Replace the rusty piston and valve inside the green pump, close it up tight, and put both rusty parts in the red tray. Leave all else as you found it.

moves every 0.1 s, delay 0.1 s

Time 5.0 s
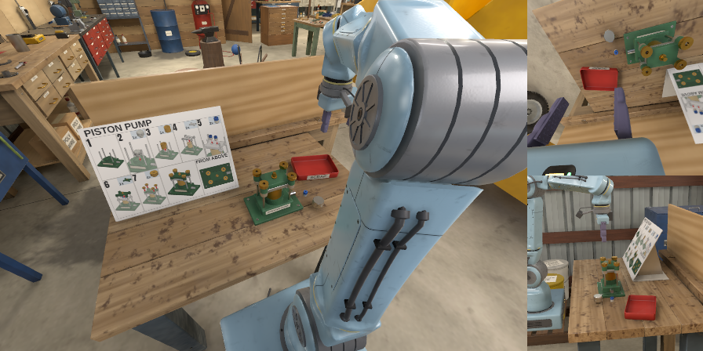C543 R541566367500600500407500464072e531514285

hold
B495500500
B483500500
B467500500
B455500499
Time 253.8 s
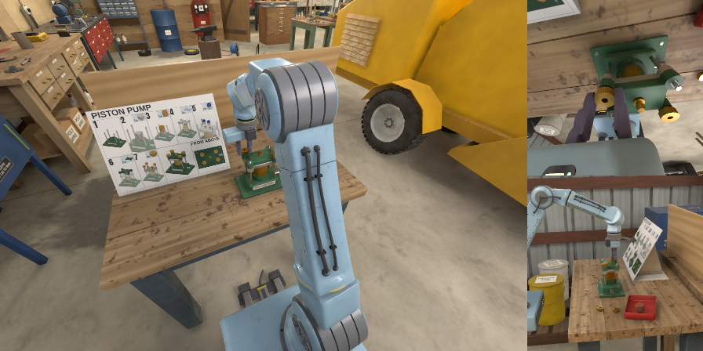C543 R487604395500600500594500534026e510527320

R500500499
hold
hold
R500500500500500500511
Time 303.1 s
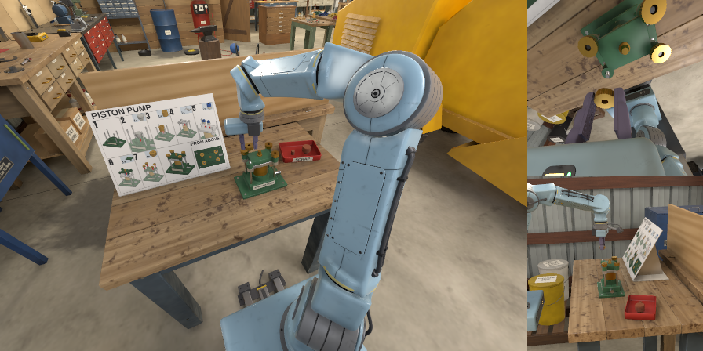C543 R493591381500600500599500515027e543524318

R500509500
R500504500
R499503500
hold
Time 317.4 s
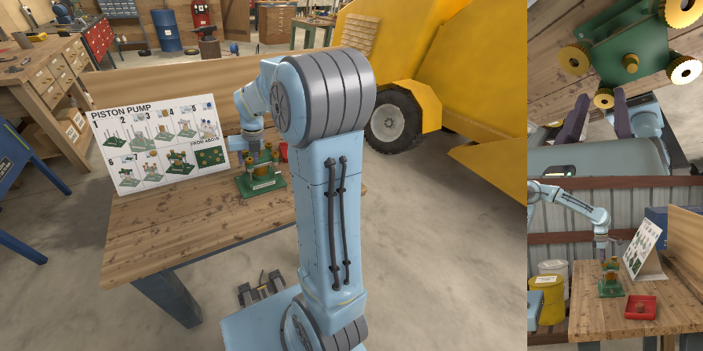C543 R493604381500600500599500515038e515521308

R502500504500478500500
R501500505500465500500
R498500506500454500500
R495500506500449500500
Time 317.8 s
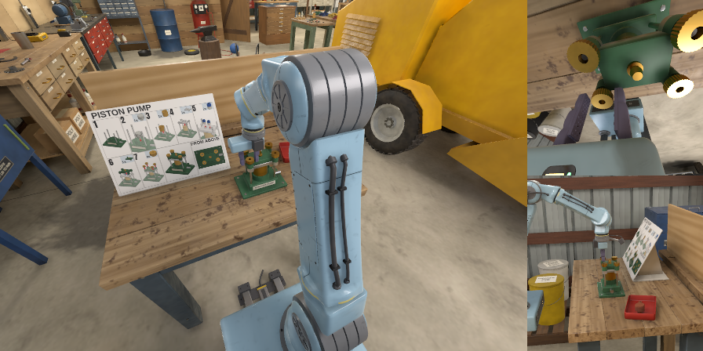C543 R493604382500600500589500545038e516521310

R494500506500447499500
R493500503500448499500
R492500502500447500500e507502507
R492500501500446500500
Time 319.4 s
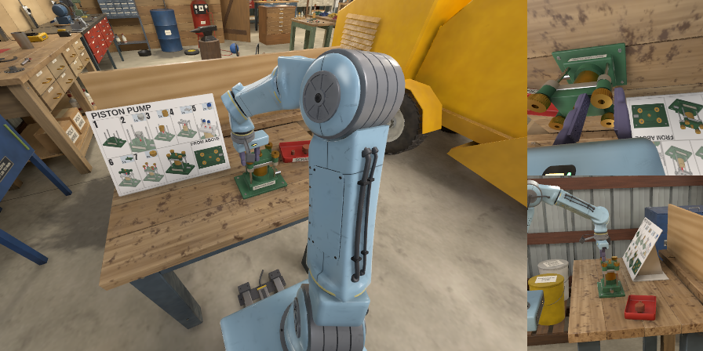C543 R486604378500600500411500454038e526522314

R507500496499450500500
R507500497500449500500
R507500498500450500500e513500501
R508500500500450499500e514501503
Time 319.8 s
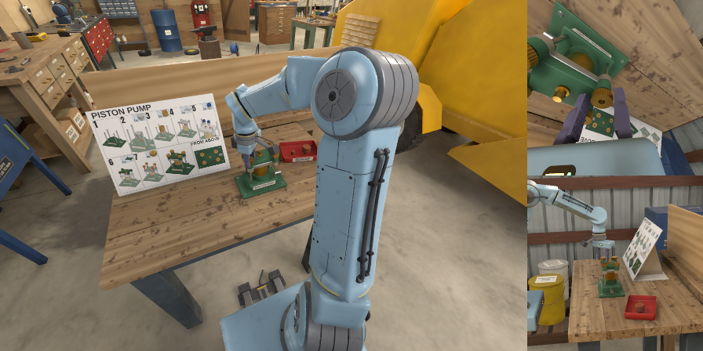C543 R488604376500600500468500405038e530521313

R508500502500449499500e513502504
R507500503500449500500
R507500504500449500500
R506500506500448500500
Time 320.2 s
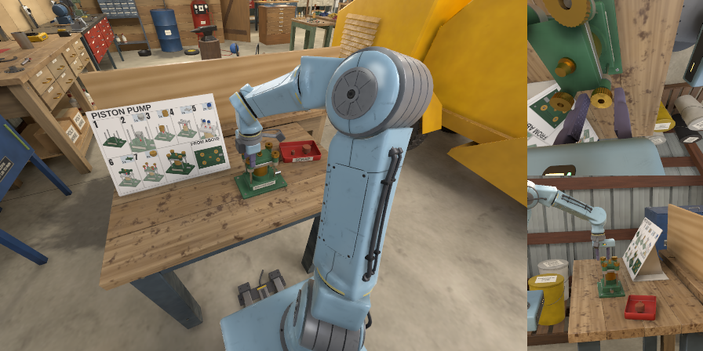C543 R492604377500600500550500414038e536522315

R504500507499447500500
R503500508499447499500
R501500507500452500500e515509515
R498500505500462500500
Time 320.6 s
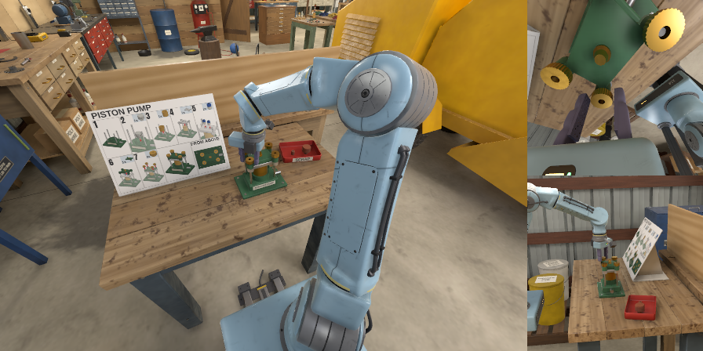C543 R494604379500600500597500475038e541525319

R498501504500476500481
R497500501500489500500
R500500500500497500500
hold
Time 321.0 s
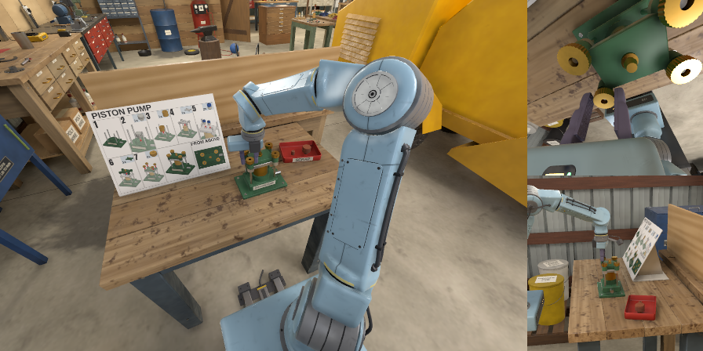C543 R493604381500600500599500515027e545527323

hold
hold
hold
hold
R500500498500518500500
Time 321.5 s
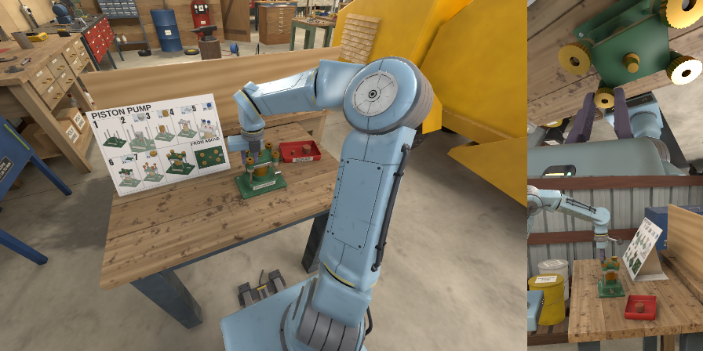C543 R493604381500600500599500516027e545527323

R500500496500536500500
R499500494500546500500
R498500494500551500500
R497500495500552500500
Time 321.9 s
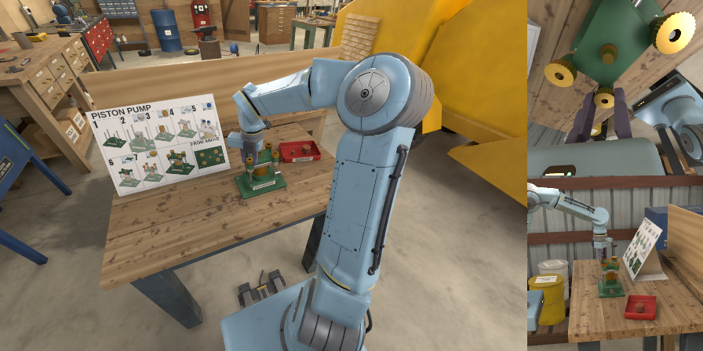C543 R493604379500600500593500463026e541525320

R496500495501554500500
R495500496501553500500
R495500497500552501500
R494500498500551501500
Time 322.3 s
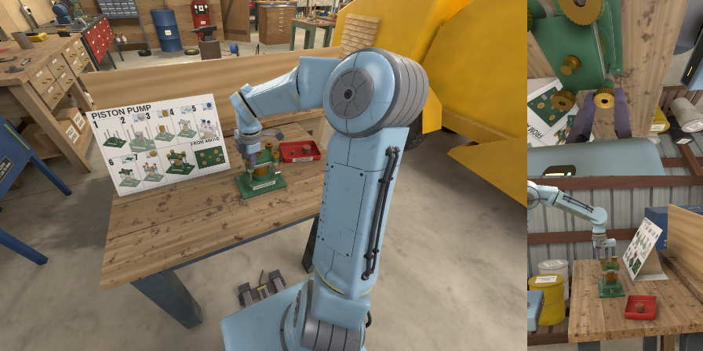C543 R491604377500600500539500408027e535522315

R494500499501551500500e492499497
R494500500501551500500
R495500501501550500500
R495500502501550501500
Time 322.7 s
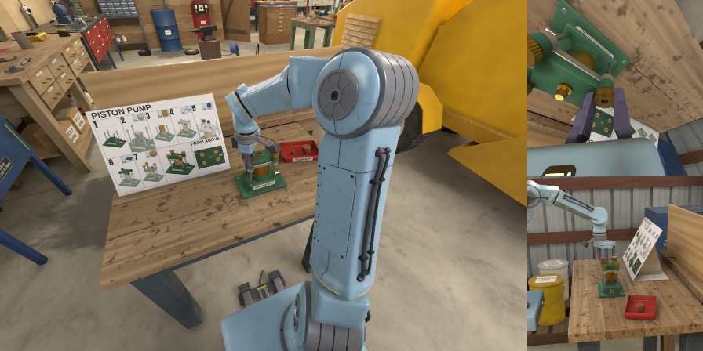C543 R488604377500600500463500407026e531522314

R496500503501551501500
R496500504500553500500
R497500505500554500500
R498500505500553500500
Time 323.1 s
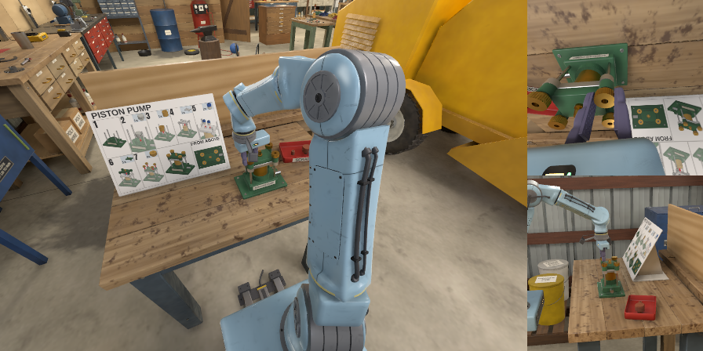C543 R486604379500600500408500460026e526522314

R499500505500553500490
R500500506500553501500
R502500505500553501500
R503500505500553501500
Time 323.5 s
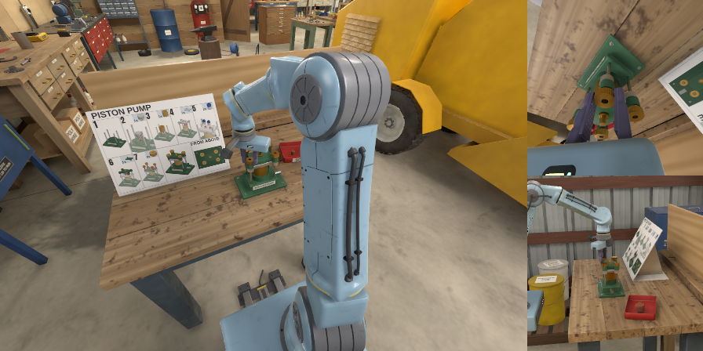C543 R486604382500600500408500538026e522522314

R504500504500553501500
R504500504500553501500
R505500503500552501500e498500499
R505500502501553501500e499499497
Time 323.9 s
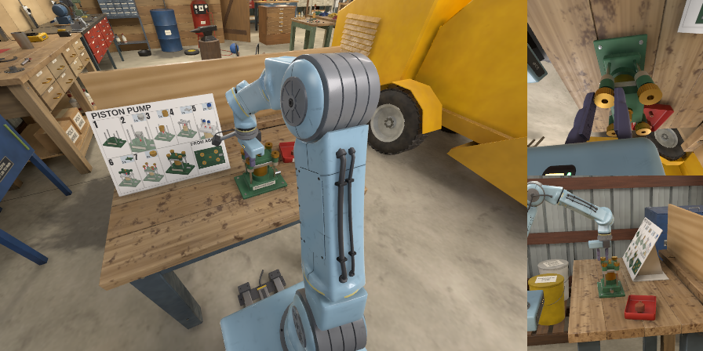C543 R488604383501600500454501589026e519522314

R506500500501554501500
R506500499501553501500
R505500498501553501500
R505500497500553500500
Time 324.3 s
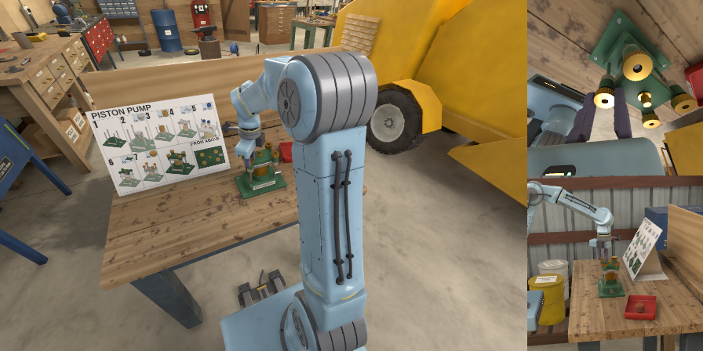C543 R491604384500600500532500595026e518522313

R504500496500553500500
R503500495500551500500
R502500496500545500500
R501500497500531500500
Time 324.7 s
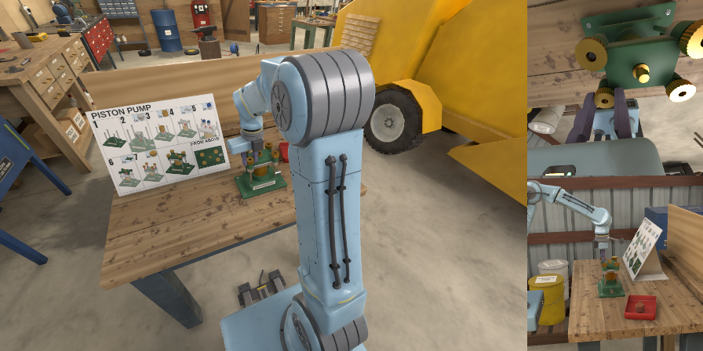C543 R493604382500600500593500536026e515521310

R500500498500518500500
R500500499500513500500
R500501499500512500500e492500496
R500501499500512500500e482501493
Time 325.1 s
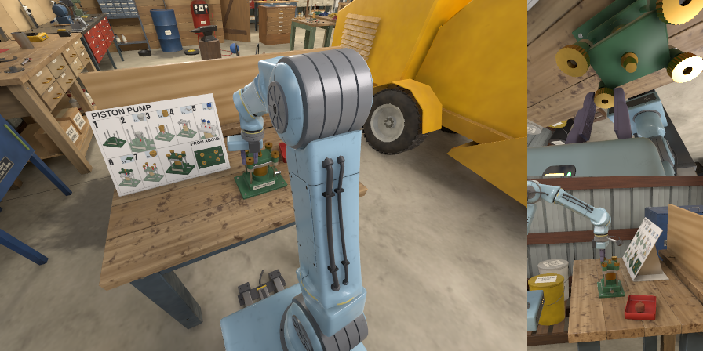C543 R493604381500600500600500509026e514521308

R500501498500513500500e477502492
R500501499500512500500e478503492
R500501499500508500500
R500501500500504500500
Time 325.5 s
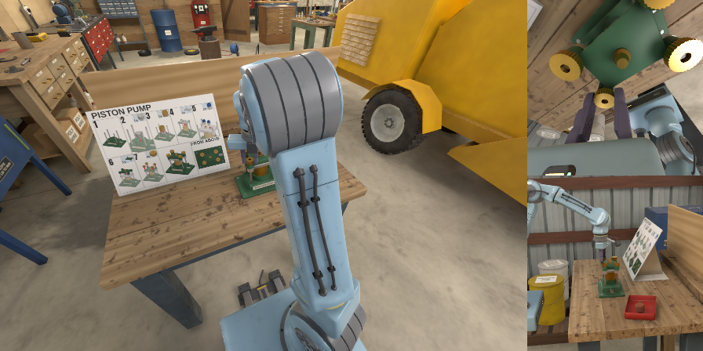C543 R493604380500600500600500494026e506521305

hold
hold
R500501499499508500500
R500501499499514500512e472506493
R500501499500511500500
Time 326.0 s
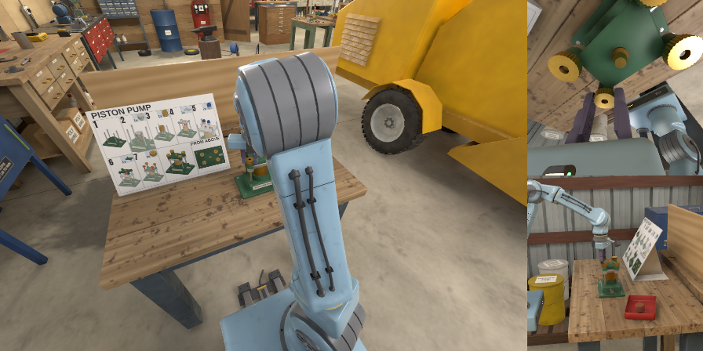C543 R493604380500600500599500489027e503522305

hold
hold
R500500500e496501499
R501494500e495501497
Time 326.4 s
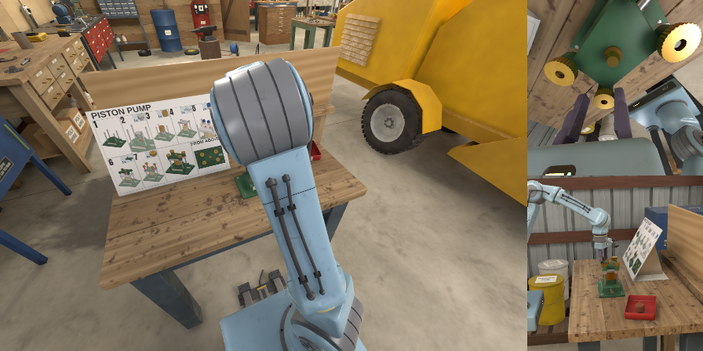C543 R493604380500600500598500480039e499523303

R502486500e496500494
R504476500500497500500e497499492
R504470502500493500500e496499493
R507479506500481500500e499500500
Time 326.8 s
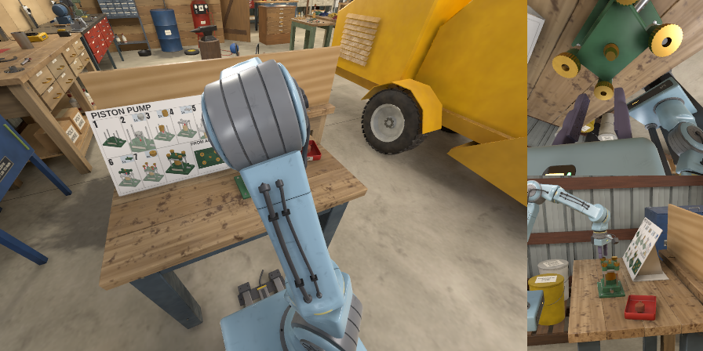C543 R494598380500600500598500482039e497523301

R510491509500469500500e506500507
R514499511500461500500
R517501513500455500500
R518503514500452500500
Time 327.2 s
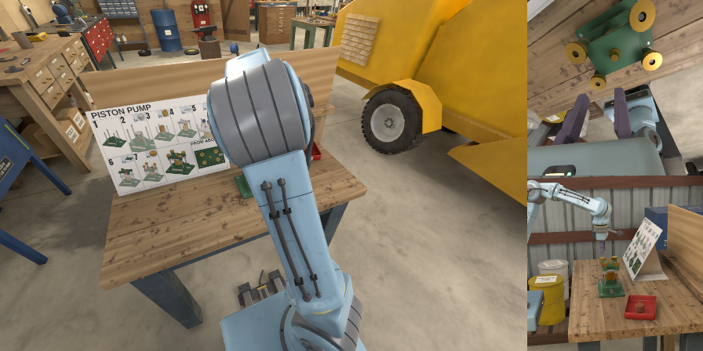C543 R498592383500600500597500523039e499523303

R517504515501450500500
R517503514501451500500
R517503514500451499500
R516503513500456499500
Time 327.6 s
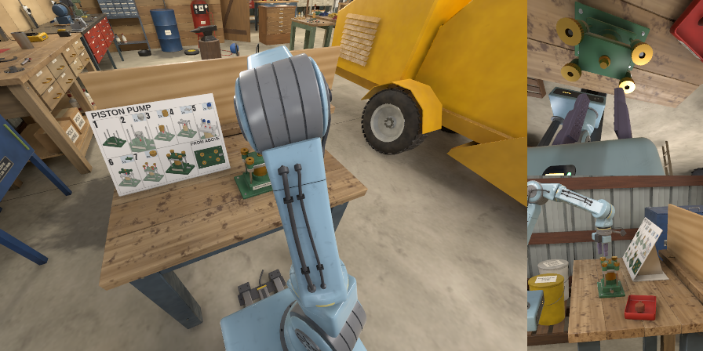C543 R506594389500600500557500582039e505523309

R511502509500468500500
R506501504500482500500
R503503502500492500500
R501504501
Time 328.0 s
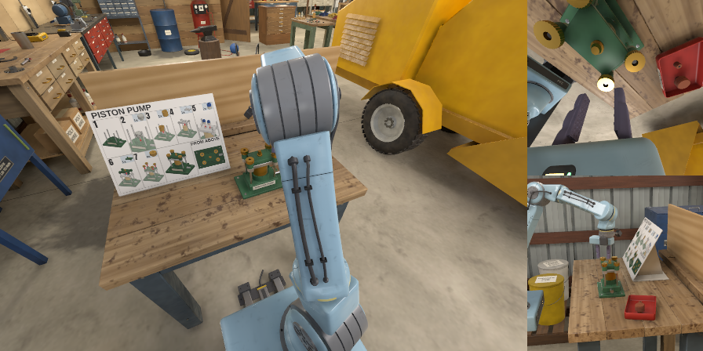C543 R511595393500600500511500599039e509524313

hold
hold
hold
R500505500
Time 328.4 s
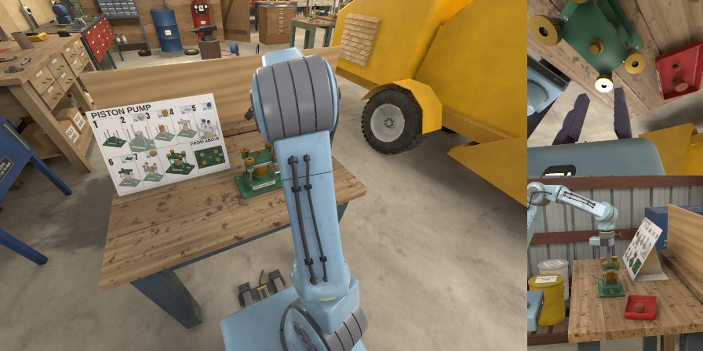C543 R511596393500600500509500600039e509524314

R499510500
R499516500
R500519500
R500514499
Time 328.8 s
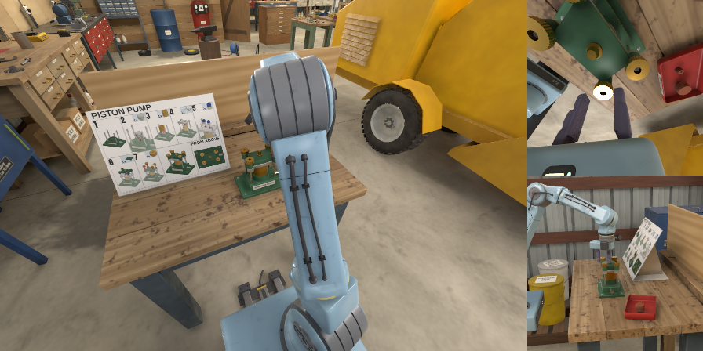C543 R511601393500600500509500600039e508525314

R500508497500500500480
hold
hold
hold
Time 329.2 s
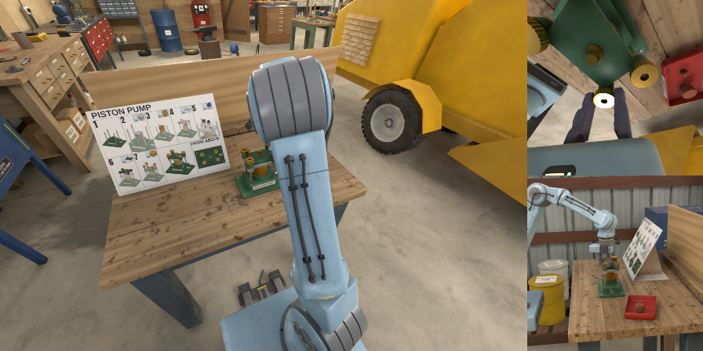C543 R511604392500600500509500600028e507525315

hold
R500500501
R500500501500502500500
R501500501500510500500
R502500500500519500500
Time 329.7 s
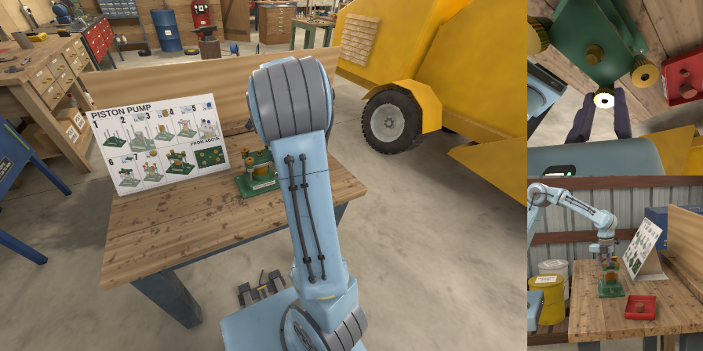C543 R511604392500600500509500600027e507525315

R502500500500524500500
R502500500500524500500
R502500500500515500500
hold
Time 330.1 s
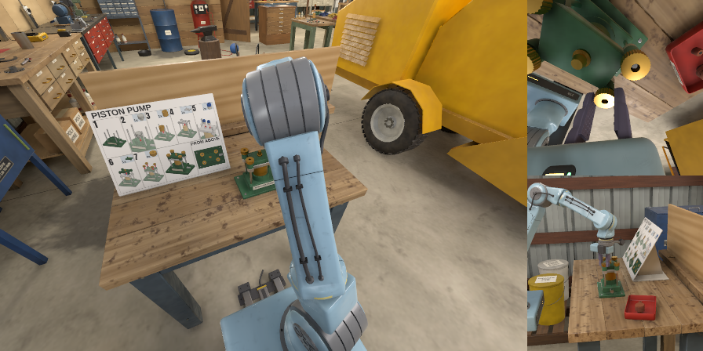C543 R512604392500600500539500592027e506525315

hold
R501500500500508500500
R502500500500513500512
R501500500500510500500
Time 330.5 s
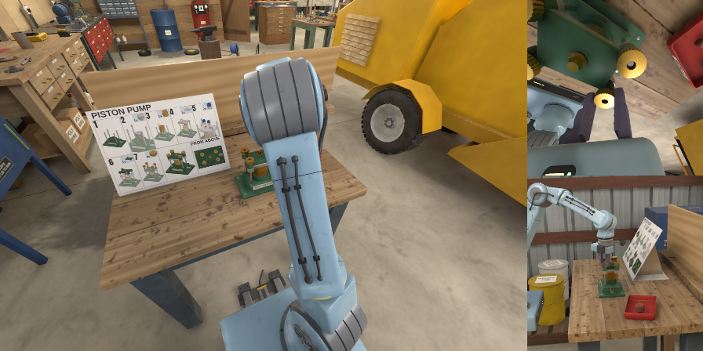C543 R512604392500600500546500589027e505525315

hold
hold
R500499500
R501494501
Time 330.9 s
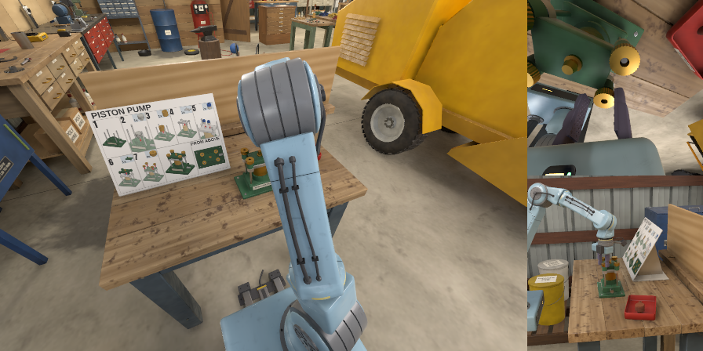C543 R513604392500600500554500584039e505525315

R501485502
R501472502
R499462500500498500534
R494461499500490500500
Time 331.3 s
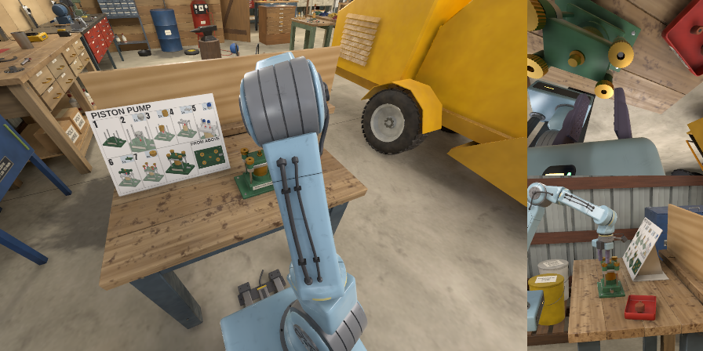C543 R513597392500600500554500584039e506525313

R486466499500481500500
R477476498500469500500
R470486497500458500500
R466490498501452500500
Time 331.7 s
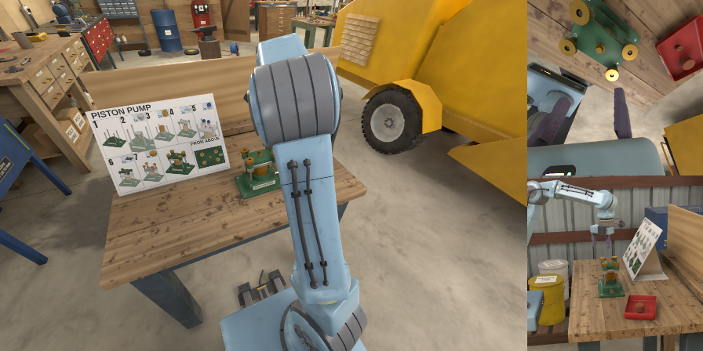C543 R507583392500600500528500596072e508523310

R465491498501450500500
R467492497500453499500
R471493497500460500500
R479495498500471500500
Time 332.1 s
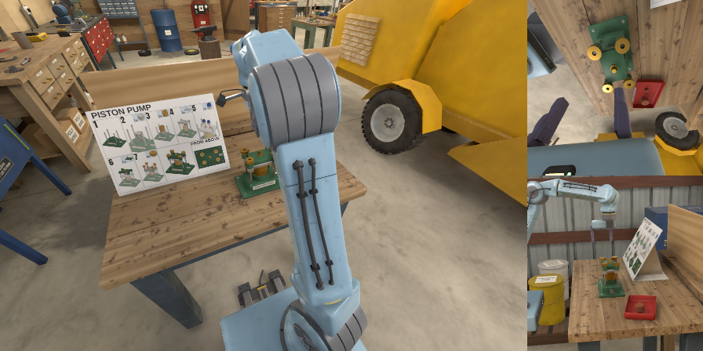C543 R492578391500600500457500590072e507523310

R487498499500482500500
R493501500500491500500
R499503500
hold
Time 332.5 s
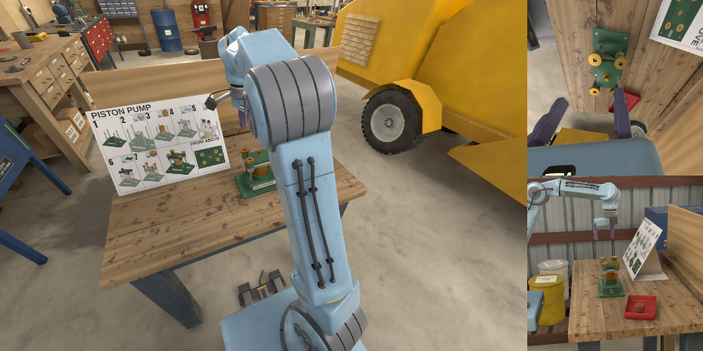C543 R486577391500600500432500573072e507523311

R500501500
hold
hold
hold
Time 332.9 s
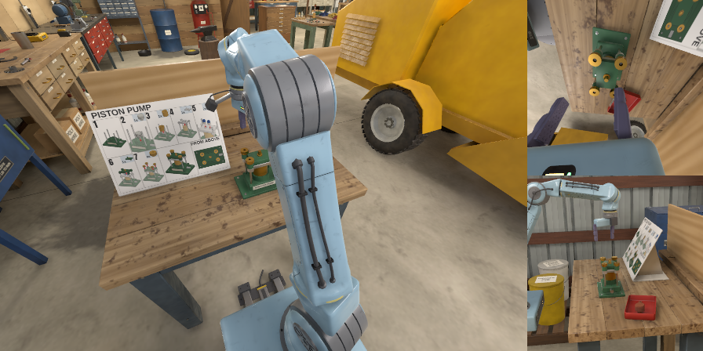C543 R486578391500600500432500573072e506523311

hold
hold
hold
hold
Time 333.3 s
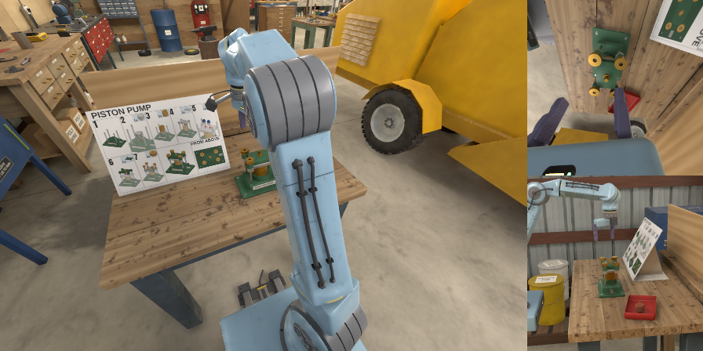C543 R486578391500600500432500573072e506523311

hold
hold
hold
hold
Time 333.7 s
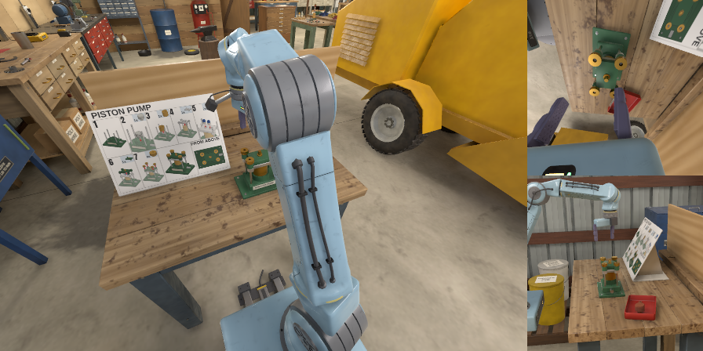C543 R486578391500600500432500573072e506523311

done
